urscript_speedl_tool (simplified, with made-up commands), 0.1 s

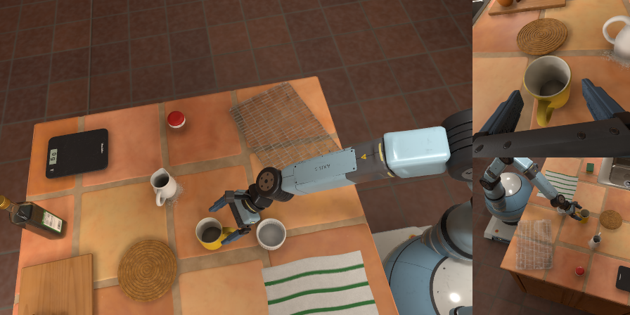R -106 996 277, -71 64 -29, -37 0 93, 94. Camera 1090, -5 89 44, 100 6 0

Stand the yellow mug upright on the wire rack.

speedl(in_tool([-0.010, 0.005, 0.095, 0.00, 0.00, 0.00]), a=5)
rq_move(0)
